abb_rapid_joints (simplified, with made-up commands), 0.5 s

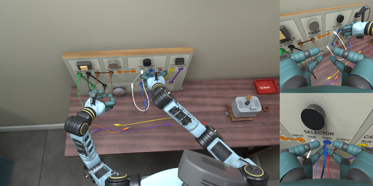R joints 46 -10 -45 91 -15 -81 130, 616 71 1074, 89 11 -44, 12 -99 0, 25, tips 19 -21 109, 19 21 110, -19 9 131, -19 -12 132. L joints 20 24 29 135 64 -100 79, 470 286 1140, 78 -45 -43, -50 -87 0, 25, tips 19 20 109, 19 -21 109, -19 -17 131, -19 17 131. Torso joints 688. Base. Camera 29 167 1996, 46 -3 -89, -6 -100 0
T_ROB_R: MoveAbsJ [46.5,-10.0,-44.7,90.6,-14.6,-81.0,130.1], v10, fine, tool0;
T_ROB_R: g_MoveTo 24.9;
T_ROB_R: Set_thumb [18.6,-20.6,109.2];
T_ROB_R: Set_index [18.6,20.5,109.5];
T_ROB_R: Set_middle [-18.6,9.2,131.0];
T_ROB_R: Set_ring [-18.6,-12.4,132.4];
T_ROB_L: MoveAbsJ [19.9,23.6,28.8,134.9,63.6,-99.6,79.2], v10, fine, tool0;
T_ROB_L: g_MoveTo 25.3;
T_ROB_L: Set_thumb [18.6,20.4,109.4];
T_ROB_L: Set_index [18.6,-21.1,109.4];
T_ROB_L: Set_middle [-18.6,-16.9,131.2];
T_ROB_L: Set_ring [-18.6,16.7,130.9];
Set_torso [688.3];
Set_base [0.0,0.0,0.0];

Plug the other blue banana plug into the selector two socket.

T_ROB_R: MoveAbsJ [47.2,-10.2,-44.1,89.0,-14.2,-79.9,129.9], v20, fine, tool0;
T_ROB_R: g_MoveTo 25.1;
T_ROB_R: Set_thumb [18.6,-21.0,108.9];
T_ROB_R: Set_index [18.6,20.5,109.7];
T_ROB_R: Set_middle [-18.6,0.4,127.3];
T_ROB_R: Set_ring [-18.6,-3.7,129.5];
T_ROB_L: g_MoveTo 25.2;
T_ROB_L: Set_thumb [18.6,19.9,108.8];
T_ROB_L: Set_index [18.6,-21.3,109.5];
T_ROB_L: Set_middle [-18.6,-17.6,130.8];
T_ROB_L: Set_ring [-18.6,17.1,130.4];
